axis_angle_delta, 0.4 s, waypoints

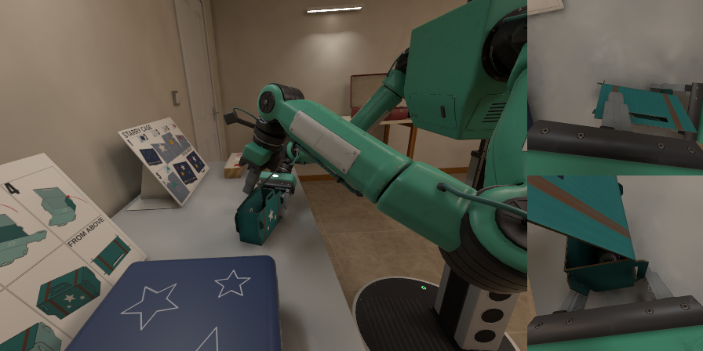R 601 131 23, 24 73 -64, 95 -31 0, 72. L 633 233 141, 41 -13 -90, -31 -95 0, 0. Base. Camera 531 742 357, 12 -93 -34, -99 -11 -6

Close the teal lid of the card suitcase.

right position: 0.1 0.0 0.0; rotation: 0.26 0.79 -0.56 0.3; gripper: 6.8
left position: -2.3 0.8 -2.4; rotation: 0.27 0.95 -0.16 0.3
base: 0.0 0.0 0.0
